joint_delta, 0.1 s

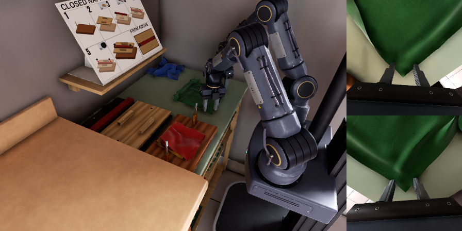R joints -25 37 -57 107 13 44 -81, 413 -349 21, -4 -5 -100, 75 -66 0, 44. L joints -43 54 -1 89 -18 52 4, 403 -108 21, 0 0 -100, -78 -63 0, 44. Torso joints 437. Base. Camera 161 797 680, 35 -71 -61, -89 -45 1

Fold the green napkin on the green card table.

R508504506502504492496500 L501505499503499491501500
